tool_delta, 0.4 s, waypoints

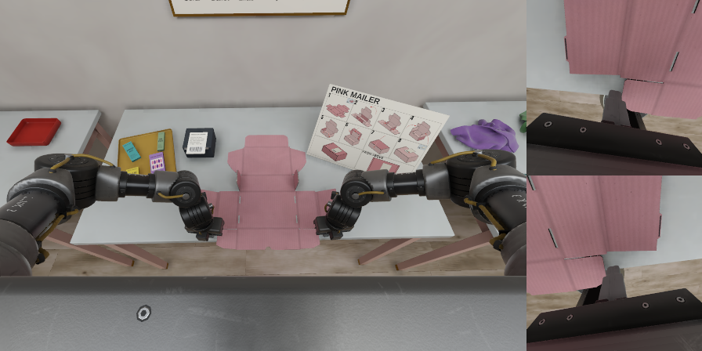R 221 797 241, 0 100 0, 99 0 11, 0. L -184 797 238, 0 100 0, 100 0 -10, 0. Base. Head 0 59. Camera 829, 0 86 52, 100 0 0

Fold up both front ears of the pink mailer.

R501496521500500500501 L502502521500500500501 B500500500
